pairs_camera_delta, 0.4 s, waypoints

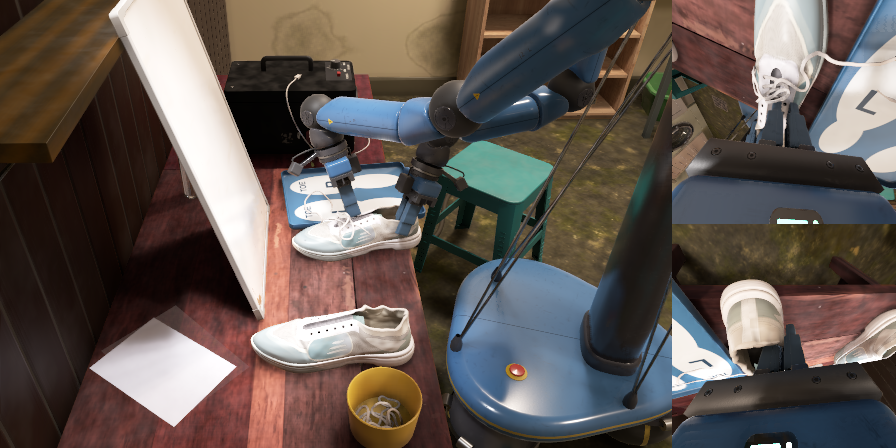R 141 8 1276, -34 89 29, 34 40 -85, 9. L 36 -31 1289, 33 89 32, -10 -30 95, 10. Base. Camera 825, 1 -80 -60

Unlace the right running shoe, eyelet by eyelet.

R: position x=+1 y=+3 z=+3 rotation rx=+0.3 ry=+0.0 rz=+0.0 grip=-9 | L: position x=-17 y=+7 z=+1 rotation rx=+0.1 ry=-0.1 rz=+0.1 grip=+1 | base forward=+0 left=+0 turn_left=+0.0
